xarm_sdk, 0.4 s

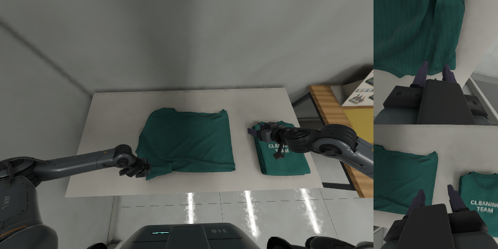R 410 -356 274, 49 13 -86, 27 -96 1, 59. L 249 236 66, 0 0 -100, -100 -7 0, 39. Base. Camera 216 -2 866, 36 -1 -93, -3 -100 0
right.set_servo_cartesian([409.7, -356.4, 274.5, 179.6, -30.2, 15.7])
right.set_gripper_position(531)
left.set_servo_cartesian([248.8, 236.3, 66.3, -180.0, -0.2, -86.0])
left.set_gripper_position(354)
base.move(0.0, 0.0, 0.0)

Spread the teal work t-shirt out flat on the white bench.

right.set_servo_cartesian([409.8, -356.5, 274.7, 179.6, -30.2, 15.7])
left.set_servo_cartesian([253.4, 248.6, 66.2, -179.6, -0.8, -74.3])
base.move(-0.1, -0.2, 0.0)
